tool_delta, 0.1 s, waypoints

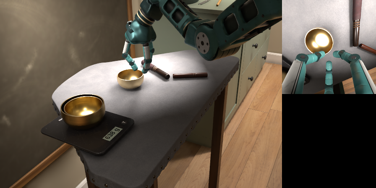R -21 439 959, -2 100 0, 99 2 -14, 27, tips 0 -22 152, 19 11 152, -18 11 152. Camera 518, -3 49 87, 100 5 0

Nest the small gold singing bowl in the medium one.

R515505502500500500501t500500500i499499500m500500500
